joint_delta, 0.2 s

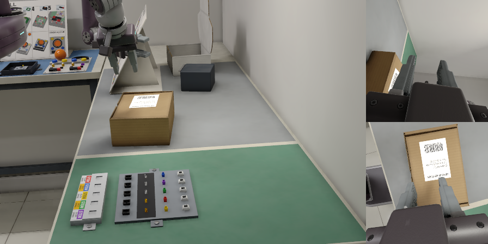R joints -8 35 17 103 -119 -31 41, 460 -31 200, 8 47 -88, 100 1 9, 40. L joints 36 43 54 86 -67 -85 79, 481 239 196, 85 -52 -10, 0 -18 98, 40. Torso joints 804. Base. Camera 674 -1298 513, -5 93 -35, 100 4 -4

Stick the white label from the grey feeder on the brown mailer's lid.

done
